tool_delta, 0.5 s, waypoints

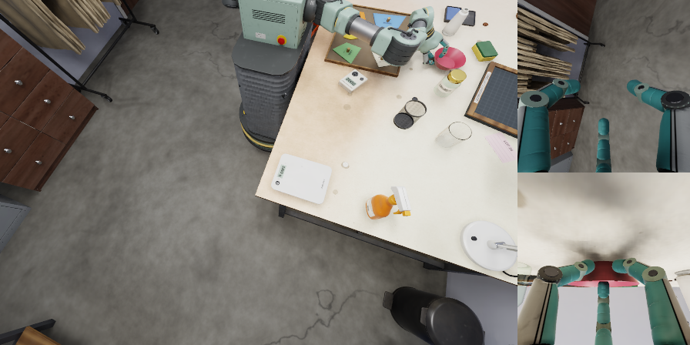R 784 847 875, 67 73 -12, 52 -34 79, 30, tips 0 -23 146, 20 11 146, -20 11 146. L -395 736 1525, -60 61 52, 80 40 45, 73, tips 0 45 146, 39 -22 146, -39 -22 146. Base. Camera 1625, -7 94 34, 100 8 0

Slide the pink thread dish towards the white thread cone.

R500500500500500500491t500503500i497498500m503498500 L500500500500500500501t500499500i500500500m500500500 B500500500
